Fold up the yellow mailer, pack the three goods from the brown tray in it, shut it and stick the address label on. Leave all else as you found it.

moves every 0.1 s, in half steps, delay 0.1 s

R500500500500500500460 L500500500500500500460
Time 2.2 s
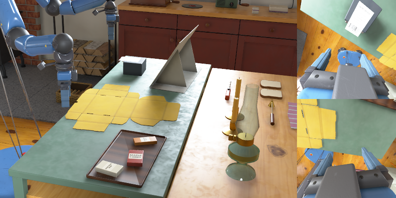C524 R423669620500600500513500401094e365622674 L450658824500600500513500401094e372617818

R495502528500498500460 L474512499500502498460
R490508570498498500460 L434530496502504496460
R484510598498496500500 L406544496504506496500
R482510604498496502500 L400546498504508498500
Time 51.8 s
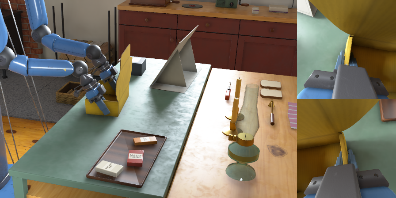C524 R460704669554584491484500401014e351640664 L469701725555583494483504401015e367640763

L499494496502500499495
hold
L501498496
L501498496500500500496
L501502496500500500507
L501516496
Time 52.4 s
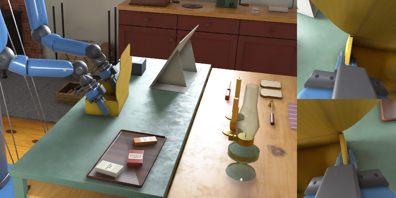C524 R460704669554584492485500401015e350640664 L469700725555583495484505401013e367640763

L501530496
L501532496500500500500
L498532494499500502507
L499540496499500502500
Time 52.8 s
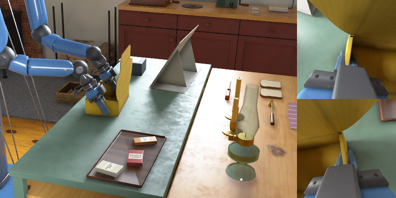C524 R460704669553584490484499401014e351640664 L469703725555583493483503402014e367640763

L499542496
L501540496499500498500
hold
hold
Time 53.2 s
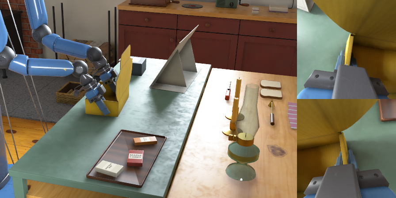C524 R459704669553584490483499401014e351640664 L469704725553584492483501401014e368640763

hold
hold
R499506496499502498490 L501516496499500496490
R499498496501502498516 L501500496499500496516
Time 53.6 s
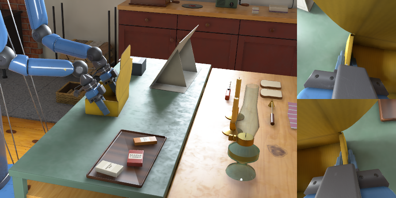C524 R459704669553584490483499401014e351640664 L469705724553584491483501401014e368640763

R501496496 L503496497
L503496497
hold
R499492502 L498494501
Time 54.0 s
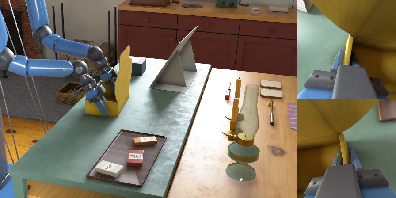C524 R459703668554584490482500402030e349640663 L470704724553584491483501402030e367640763

R501460502 L500462500
R502424499 L502424499
R502408499 L500408500
R498414492500504500540 L493412504
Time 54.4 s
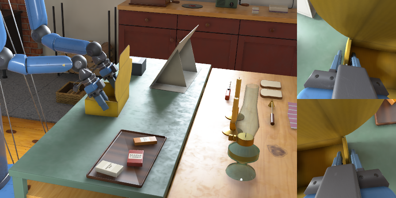C524 R459694669554584490483499402030e348640663 L469695724554584491483500401030e366640764

R482448453502520501540 L467446530499500504500
R467484414507540504540 L437482557500500506500
R458500396509548504538 L424496569502500508500
R457502392507550504500 L423498572502500508500
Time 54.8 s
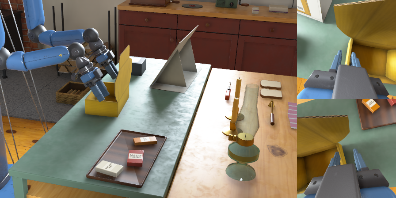C524 R456683659551585484468502405051e346641663 L462683730552585491483500401030e359641768

R459504391507552504500 L422498570502500508500
R463502392507552504500 L422500570502500508500
R465502391507550504500 L424500569502500508500
R469502390507550504500 L424498569502498508500
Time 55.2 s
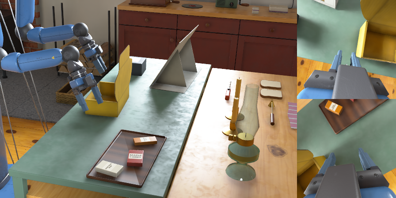C524 R447683635540587473435506424075e344641661 L445682746547588492483500402030e341639773

R469504390508550506500 L422498570502498508500
R469502390508550506500 L427498566502500506500
R467502391507552504500 L457500539
R467502391507552504500 L487500512
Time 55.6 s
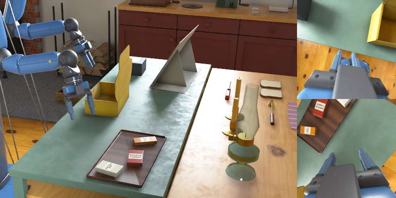C524 R440683612525591466412508454075e350640658 L428681761543590492483500401030e324635770

R469502392508550506500
R472502394508550506500 L502502501501500502500
R470502396507550504500
R468500395507550504500
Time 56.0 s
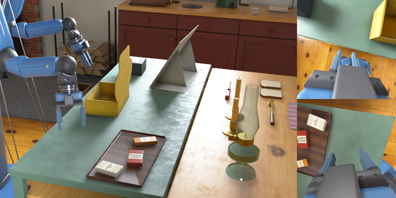C524 R433683588509594466401506491075e360637649 L426681762542590492483500402030e322634769

R468498395507550504500
R468500397507550504500
R469500399507548504500
R471498406507544504500
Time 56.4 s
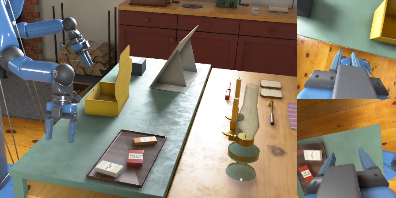C524 R426684565494596471405503530075e370631634 L426681763542590492483500402030e322634769

R484498442505528503500
R495498483
hold
hold
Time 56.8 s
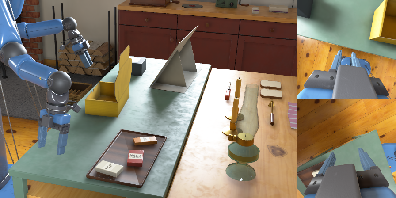C524 R422684551486597478413499550075e375623623 L427681762542591493483500401030e322634769

hold
hold
L498498499
R499502498
